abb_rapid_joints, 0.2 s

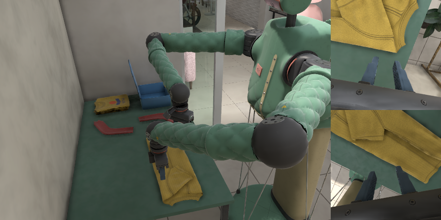R joints 91 29 -101 124 84 -80 52, 560 25 182, 0 0 -100, 69 -72 0, 42. L joints 102 47 -121 114 89 -67 -115, 695 217 130, 0 0 -100, 1 100 0, 31. Torso joints 707. Base. Camera 791 1054 923, -13 -85 -50, -98 19 -7
T_ROB_R: MoveAbsJ [91.5,28.6,-101.5,124.2,84.4,-80.4,52.0], vmax, fine, tool0;
T_ROB_R: g_MoveTo 41.6;
T_ROB_L: MoveAbsJ [102.4,46.8,-120.8,114.1,88.6,-67.0,-115.0], vmax, fine, tool0;
T_ROB_L: g_MoveTo 31.4;
Set_torso [707.0];
Set_base [0.0,0.0,0.0];

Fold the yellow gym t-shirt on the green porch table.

T_ROB_R: MoveAbsJ [91.0,25.0,-101.8,122.3,84.1,-80.0,59.5], vmax, fine, tool0;
T_ROB_R: g_MoveTo 38.6;
T_ROB_L: MoveAbsJ [102.5,47.2,-120.7,113.7,88.8,-67.1,-115.8], vmax, fine, tool0;
T_ROB_L: g_MoveTo 29.9;
Set_torso [705.2];
Set_base [0.1,-0.2,0.0];
